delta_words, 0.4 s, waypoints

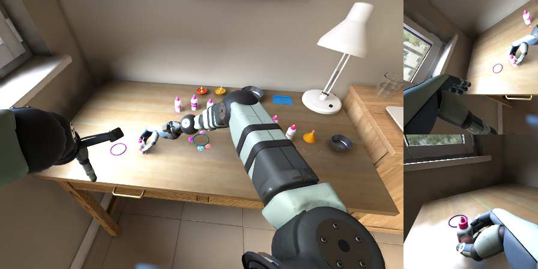R -219 584 480, -64 56 -54, -65 -1 76, 23, tips 12 21 104, 18 56 105, 4 57 106, -10 52 102. L -260 381 267, 0 100 0, 62 0 -78, 81, tips 13 10 103, 18 -89 104, 3 -89 105, -11 -90 102. Camera 616, 0 74 68, 100 0 0

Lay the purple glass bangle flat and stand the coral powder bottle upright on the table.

R right 0 tipaway 0 open 3t501499500i500501500m500501500r500501500 L right 0 tipaway 0
